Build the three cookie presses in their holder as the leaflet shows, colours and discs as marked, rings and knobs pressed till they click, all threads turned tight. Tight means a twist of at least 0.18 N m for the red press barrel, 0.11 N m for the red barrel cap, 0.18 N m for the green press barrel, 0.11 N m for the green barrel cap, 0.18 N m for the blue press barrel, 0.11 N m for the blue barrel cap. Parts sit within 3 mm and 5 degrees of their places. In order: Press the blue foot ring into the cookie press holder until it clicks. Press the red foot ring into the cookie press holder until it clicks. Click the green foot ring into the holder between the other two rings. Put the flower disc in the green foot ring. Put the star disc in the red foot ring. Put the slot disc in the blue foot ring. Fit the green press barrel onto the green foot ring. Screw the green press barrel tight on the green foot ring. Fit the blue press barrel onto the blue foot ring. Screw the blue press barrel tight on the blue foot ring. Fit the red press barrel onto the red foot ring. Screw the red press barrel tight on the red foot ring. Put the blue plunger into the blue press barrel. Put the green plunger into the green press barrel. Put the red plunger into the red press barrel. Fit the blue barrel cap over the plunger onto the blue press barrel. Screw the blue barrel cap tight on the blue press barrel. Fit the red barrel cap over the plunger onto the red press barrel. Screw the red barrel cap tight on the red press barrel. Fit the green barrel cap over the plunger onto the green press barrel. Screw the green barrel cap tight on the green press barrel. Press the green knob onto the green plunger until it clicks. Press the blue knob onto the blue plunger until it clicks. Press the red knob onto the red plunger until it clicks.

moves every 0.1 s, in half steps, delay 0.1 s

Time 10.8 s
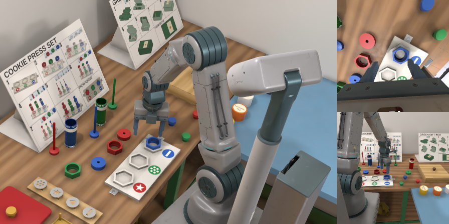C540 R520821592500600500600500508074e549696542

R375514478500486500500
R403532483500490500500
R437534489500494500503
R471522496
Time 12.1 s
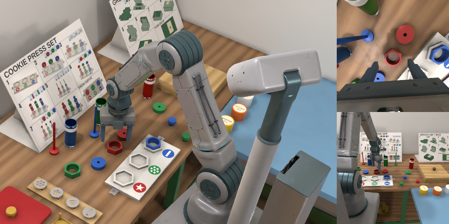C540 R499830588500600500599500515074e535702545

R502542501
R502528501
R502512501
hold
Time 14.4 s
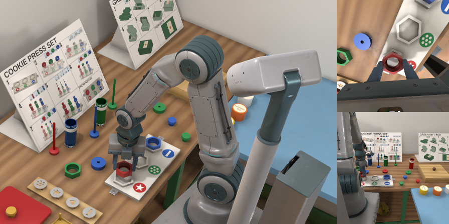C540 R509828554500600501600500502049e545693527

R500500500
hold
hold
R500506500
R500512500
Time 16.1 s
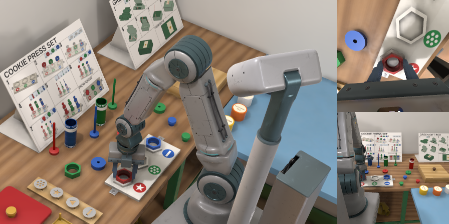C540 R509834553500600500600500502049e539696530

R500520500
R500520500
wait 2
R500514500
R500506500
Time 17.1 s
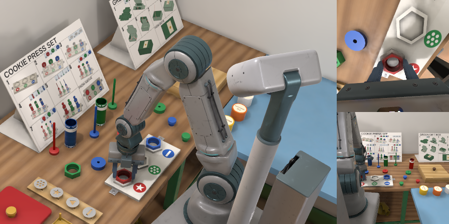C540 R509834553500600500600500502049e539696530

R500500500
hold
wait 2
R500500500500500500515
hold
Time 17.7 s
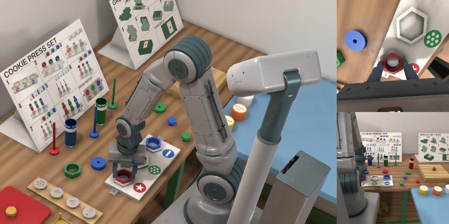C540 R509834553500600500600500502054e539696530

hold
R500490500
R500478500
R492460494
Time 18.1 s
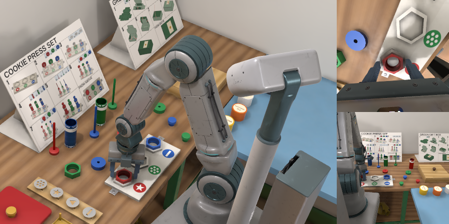C540 R509832553500600500600500502064e541695529

R476448490500498500507
R447442493500496500500
R417446502500494500506
R392464515500494500500
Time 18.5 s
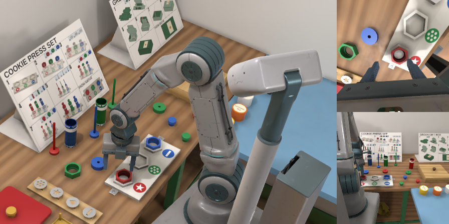C540 R499821552500600500600500504076e545693524

R379484525498494499500
R378510527500494500500
R385528525500494500500
R413536515
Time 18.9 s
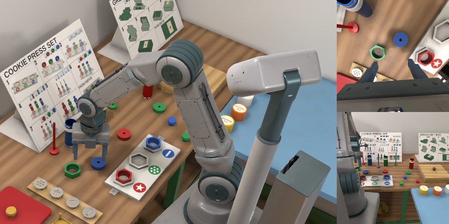C540 R478821556500600500600500508076e534698527

R444534509499498502500
R475522503
hold
hold
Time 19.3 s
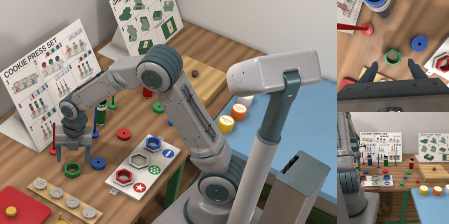C540 R467826557500600500600500509076e522705530

hold
hold
R502512501
R502526501500500500497
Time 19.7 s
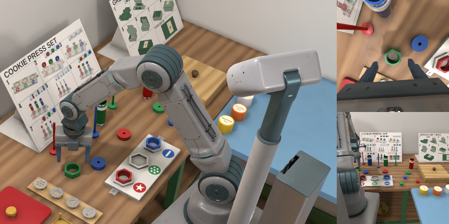C540 R468826557500600500600500509076e523705530

R500540500500498500500
R500546500500498500493
R501542498
R500528500
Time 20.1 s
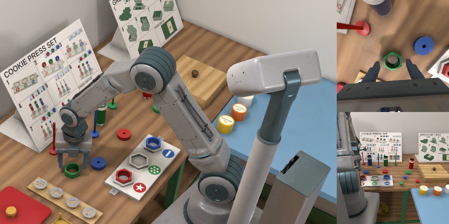C540 R468836557500600500599500510066e518709532

R500512500
hold
hold
R500500500502500501470
hold
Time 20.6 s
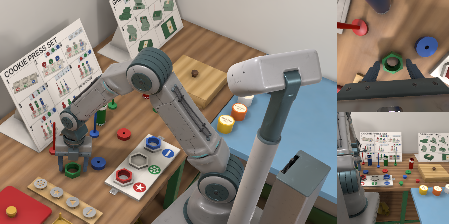C540 R468837557500600500599500510066e517710532

R500500500500500500500
hold
hold
hold
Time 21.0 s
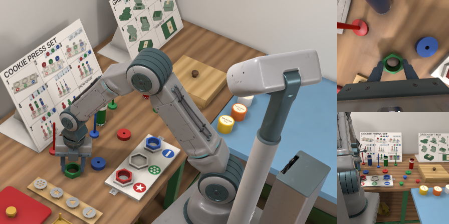C540 R468837557500600500599500510049e517710532

R500490500
R504478502
R520458504
R539442510500502500500
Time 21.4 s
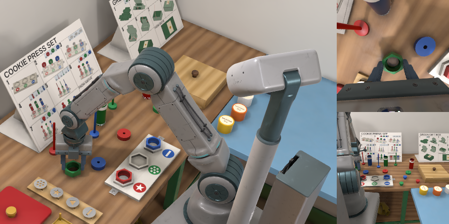C540 R469833558500600500599500510049e520707531

R568432518500504500500
R592432528500504500500
R612444534498506499500
R621458538499506497500
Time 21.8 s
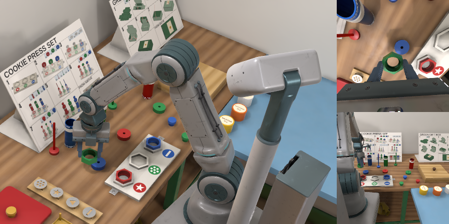C540 R483821562499600500600501508049e532699530

R624480539499506497500
R627502538501506498500
R617534536500506500500
R600556531
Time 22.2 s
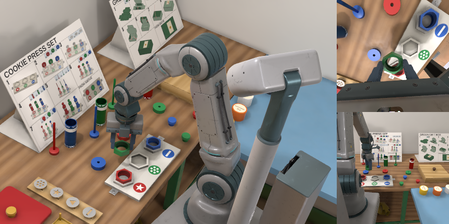C540 R511820571499600500600501503049e549692531

R569556521501502498500
R538542512
R516522504
R504510502
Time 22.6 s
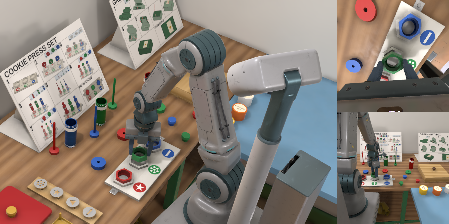C540 R521829574500600500600500502049e547694536

hold
hold
R500504500
R499510497
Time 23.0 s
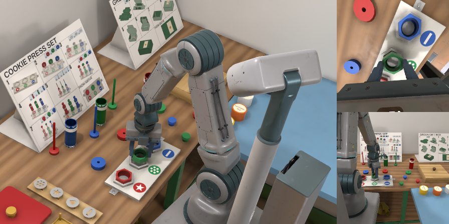C540 R521829574500600500600500502049e547695537

R499516497
R501518498
R500516500
R500510500
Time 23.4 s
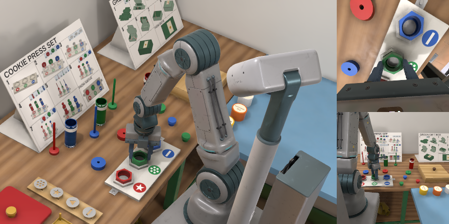C540 R521832573500600500600500502049e544696539

R500508500
hold
hold
hold
R500502500
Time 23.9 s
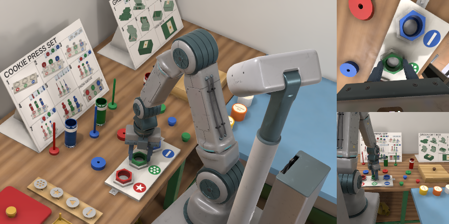C540 R521834573500600500600500502049e544697540

R500506500
R500512500
R502516501
R502520501
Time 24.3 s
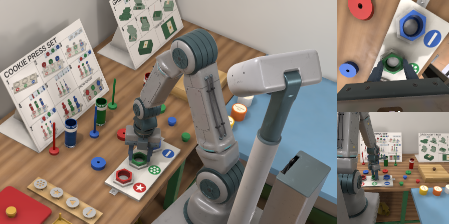C540 R521834573499600500600501502049e543697541

R502522501
hold
hold
R503514499
R503506499
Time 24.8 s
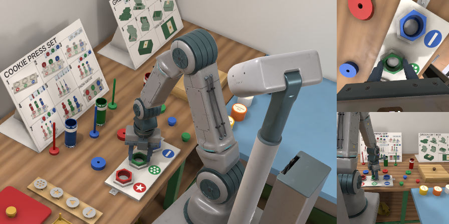C540 R521834573499600500600501502049e543697541

R503502499
R503496499
hold
hold
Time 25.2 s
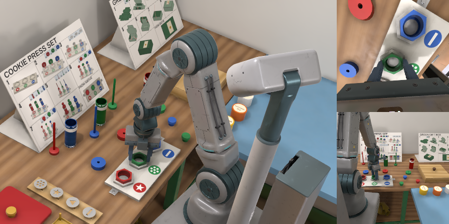C540 R521834573499600500600501502049e544697541

R500500500500500500500
hold
hold
hold
R501500498500500500515
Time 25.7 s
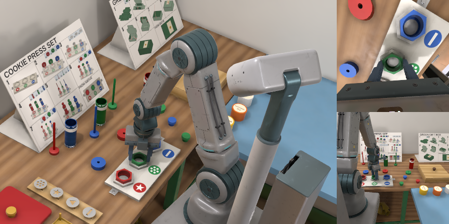C540 R521834573499600500600501502049e543697541

hold
hold
hold
R499498502
R501490503
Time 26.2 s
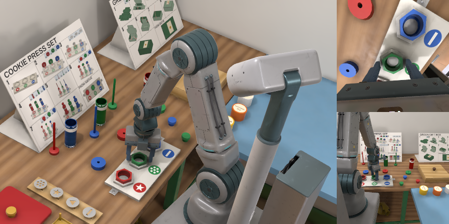C540 R521834573499600500600501502064e543697541

R500478500498500499500
R491462496498498499500
R476446490498492499500
R449444476501484498500
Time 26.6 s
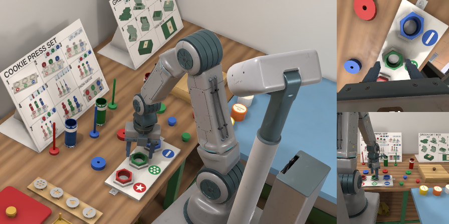C540 R519827573500600499600500504064e548694536

R422450465500476500500
R398464453500468500500
R387472448500460500500
R383480444500456500500
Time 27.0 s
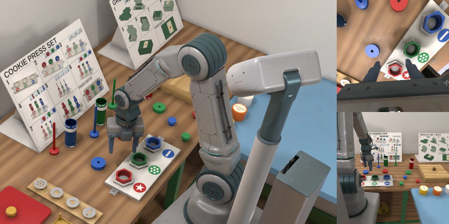C540 R503819565500600500598500522064e548693530

R381486443500454500500
R380494445500454500500
R380500445500454500500
R383508444499458502500
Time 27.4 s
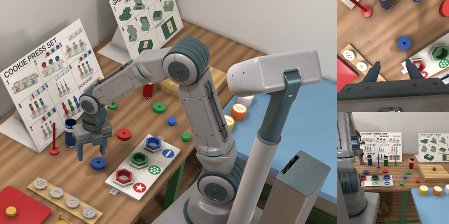C540 R479817554500600500586499552064e538696528

R383512444499460502500
R388522446500466500500
R393530450500474500500
R419532461499486502500
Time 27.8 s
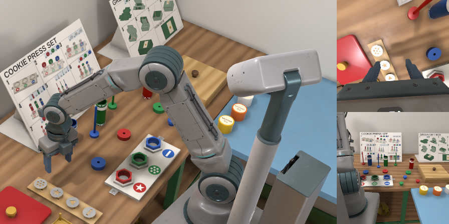C540 R453821541501600500568499574064e519707527

R447526476499494502500
R475514487
R491506496
hold
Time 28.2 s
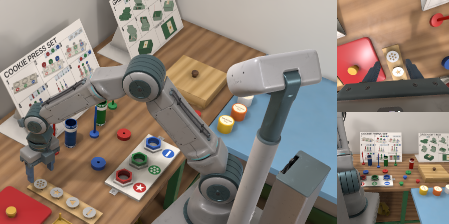C540 R445824538501600500566500576064e514711526

hold
hold
R499512502
R501524503
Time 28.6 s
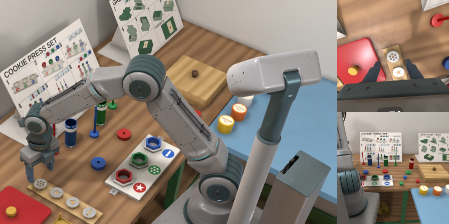C540 R445825538500600500566500575064e514711526

R501542503
R502550501500500500492
R500544500
R500530500
